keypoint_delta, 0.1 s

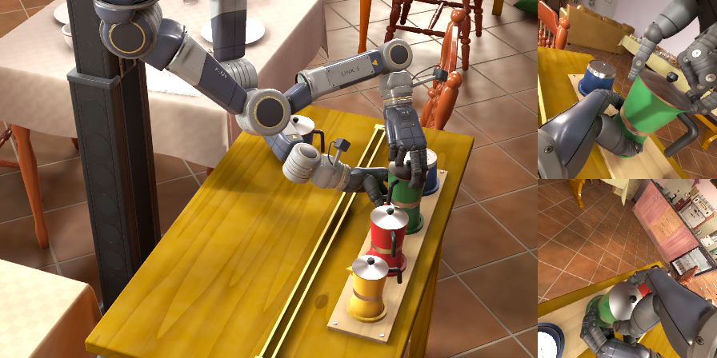R 291 1014 1436, -1 100 0, 24 0 -97, 73, tips 15 6 124, 24 93 126, 6 93 125, -10 43 56, -22 42 51. L 288 1112 1440, 66 48 -58, -66 0 -75, 64, tips 14 -4 125, 24 -83 125, 6 -85 125, -10 -41 57, -21 -40 51. Base. Camera 1159, 0 59 81, 100 0 0

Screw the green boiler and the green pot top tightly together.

R500497503518500486479499510t504545489i498475499m499475496r500499500l501499501 L500500500509500510491500490t500501500i500499500m500500501r500501501l500500501 B500500500
